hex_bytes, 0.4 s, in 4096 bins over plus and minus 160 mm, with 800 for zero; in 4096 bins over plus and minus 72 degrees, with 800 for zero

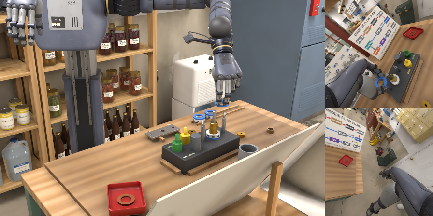R -340 221 991, 0 100 0, 4 0 -100, 96, tips 15 -12 123, 21 106 124, 4 106 125, -13 107 122, -28 104 102. L 176 424 1047, 1 100 -2, -11 2 99, 25, tips 14 -25 124, 24 -61 126, 6 -68 124, -10 -43 56, -22 -42 51. Base. Camera 1445, 0 40 92, 100 0 0

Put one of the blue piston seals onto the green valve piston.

80080080080080080000080080080080080080080080080080080080080080080090573FA00800800800E638087F27FF800800800800800800800800800800800800800800800
